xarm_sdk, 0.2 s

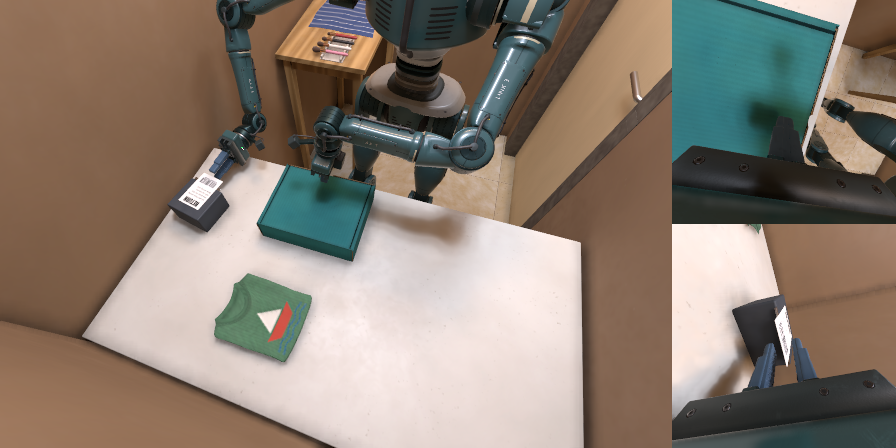R 477 -430 81, 99 -2 -12, 12 1 99, 24. L 373 -106 117, 1 -14 -99, -99 -16 1, 0. Base. Camera 835 209 832, -42 -26 -87, -47 88 -4
right.set_servo_cartesian([477.0, -429.5, 80.6, 96.8, 0.6, 88.8])
right.set_gripper_position(185)
left.set_servo_cartesian([373.0, -106.3, 116.6, 179.5, -8.1, -80.8])
left.set_gripper_position(0)
base.move(0.0, 0.0, 0.0)

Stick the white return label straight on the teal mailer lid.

right.set_servo_cartesian([484.0, -429.9, 79.5, 96.5, 0.2, 88.8])
right.set_gripper_position(162)
left.set_servo_cartesian([395.8, -103.1, 129.6, 179.5, -8.2, -80.8])
base.move(0.0, 0.2, 0.0)
